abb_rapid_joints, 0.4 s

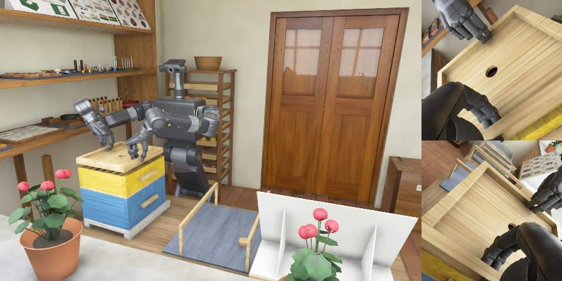R joints 76 28 -47 76 96 -96 -44, 513 -118 337, 0 0 -100, 0 100 0, 12, tips 15 31 124, 25 58 125, 7 58 124, -10 43 56, -22 41 51. L joints 92 25 -73 52 113 -87 -60, 575 124 338, 0 0 -100, 0 100 0, 12, tips 15 -33 124, 24 -60 126, 7 -60 125, -10 -43 56, -22 -42 51. Torso joints 382. Base. Camera 1601 919 785, -88 -39 -27, -41 91 1
T_ROB_R: MoveAbsJ [76.4,28.1,-47.2,75.8,95.6,-95.7,-44.0], vmax, fine, tool0;
T_ROB_R: g_MoveTo 11.9;
T_ROB_R: Set_thumb [15.3,31.3,124.1];
T_ROB_R: Set_index [25.3,58.1,125.4];
T_ROB_R: Set_middle [7.0,58.2,124.4];
T_ROB_R: Set_ring [-10.3,42.8,55.5];
T_ROB_R: Set_little [-22.0,41.4,50.8];
T_ROB_L: MoveAbsJ [91.8,24.7,-72.7,52.3,112.8,-87.0,-60.1], vmax, fine, tool0;
T_ROB_L: g_MoveTo 11.9;
T_ROB_L: Set_thumb [15.3,-33.4,123.9];
T_ROB_L: Set_index [23.8,-60.3,125.6];
T_ROB_L: Set_middle [7.1,-60.2,125.0];
T_ROB_L: Set_ring [-10.3,-42.7,55.9];
T_ROB_L: Set_little [-22.2,-42.3,50.8];
Set_torso [382.2];
Set_base [0.0,0.0,0.0];

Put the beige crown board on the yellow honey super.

T_ROB_R: MoveAbsJ [74.6,28.3,-47.5,77.3,94.7,-94.1,-43.5], vmax, fine, tool0;
T_ROB_R: g_MoveTo 0.0;
T_ROB_R: Set_thumb [20.0,65.3,109.1];
T_ROB_R: Set_index [21.7,43.8,119.4];
T_ROB_R: Set_middle [5.2,42.4,116.3];
T_ROB_R: Set_ring [-10.7,42.3,56.0];
T_ROB_R: Set_little [-21.2,40.6,51.4];
T_ROB_L: MoveAbsJ [90.3,25.3,-72.6,52.9,112.4,-86.5,-61.3], vmax, fine, tool0;
T_ROB_L: g_MoveTo 0.1;
T_ROB_L: Set_thumb [20.1,-66.3,108.9];
T_ROB_L: Set_index [20.4,-42.5,117.8];
T_ROB_L: Set_middle [5.3,-43.5,116.3];
T_ROB_L: Set_ring [-10.6,-42.2,55.7];
T_ROB_L: Set_little [-21.8,-42.3,50.7];
Set_base [-0.1,0.0,0.0];
